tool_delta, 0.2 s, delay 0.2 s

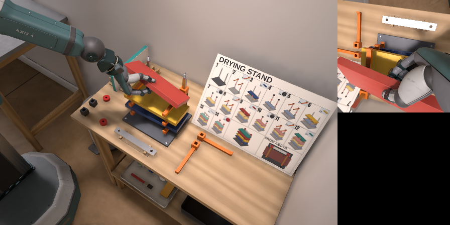R -58 647 624, 90 31 30, -26 94 -20, 13, tips 15 32 124, 24 60 125, 7 60 125. Base. Camera 874, 0 79 61, 100 -1 0

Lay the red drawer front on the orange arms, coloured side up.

R497520505503500500487t503521493i498487495m498487494 B500500500
